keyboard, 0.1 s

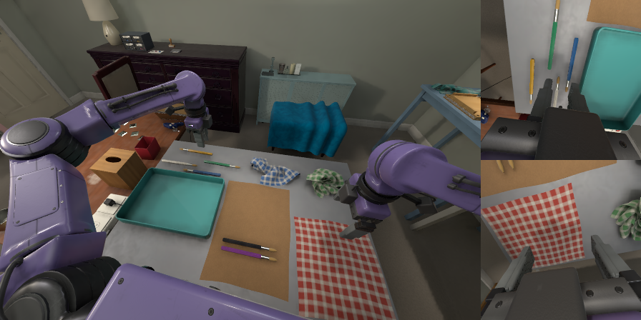R 277 419 174, 0 100 0, 23 0 97, 94. L -147 419 470, 0 100 0, -23 0 -97, 28. Base. Camera 591, 0 75 66, 100 0 0

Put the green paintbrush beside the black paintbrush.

L> d2 f4 w1
